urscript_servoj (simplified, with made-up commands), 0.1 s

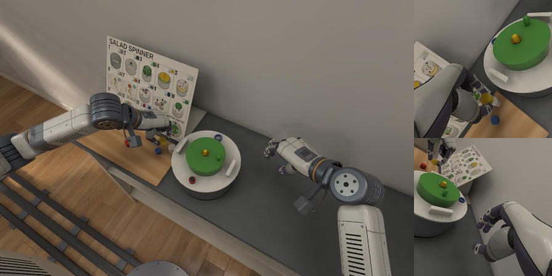R joints 33 46 -27 95 91 -59 -43, 580 -207 198, 17 30 -94, 47 81 34, 27, tips 15 26 124, 24 68 126, 6 68 125, -9 40 66, -21 39 60. L joints 32 39 -41 119 37 -78 28, 508 135 158, -1 0 -100, -91 42 0, 9, tips 15 -28 124, 16 -60 125, 7 -44 63, -10 -42 56, -22 -41 51. Torso joints 811. Base. Camera 241 -194 753, 47 29 -83, 49 -87 -2
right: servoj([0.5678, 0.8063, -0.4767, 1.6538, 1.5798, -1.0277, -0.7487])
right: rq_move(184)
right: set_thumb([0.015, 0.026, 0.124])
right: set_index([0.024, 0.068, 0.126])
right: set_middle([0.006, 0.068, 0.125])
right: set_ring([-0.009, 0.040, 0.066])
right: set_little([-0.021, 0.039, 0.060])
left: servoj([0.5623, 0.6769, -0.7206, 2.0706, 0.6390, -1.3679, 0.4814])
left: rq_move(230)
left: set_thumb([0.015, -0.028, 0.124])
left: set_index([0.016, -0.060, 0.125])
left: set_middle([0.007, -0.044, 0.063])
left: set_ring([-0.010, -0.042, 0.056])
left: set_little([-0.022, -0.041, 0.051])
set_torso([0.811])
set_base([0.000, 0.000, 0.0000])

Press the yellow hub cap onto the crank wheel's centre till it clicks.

right: servoj([0.5667, 0.8066, -0.4757, 1.6535, 1.5814, -1.0273, -0.7501])
right: rq_move(185)
right: set_thumb([0.015, 0.025, 0.124])
right: set_middle([0.006, 0.068, 0.126])
left: servoj([0.6701, 0.5256, -0.7779, 2.0368, 0.5892, -1.4936, 0.5365])
left: rq_move(255)
left: set_thumb([0.016, -0.040, 0.121])
left: set_index([0.018, -0.049, 0.122])
left: set_middle([0.007, -0.045, 0.063])
left: set_ring([-0.010, -0.043, 0.056])
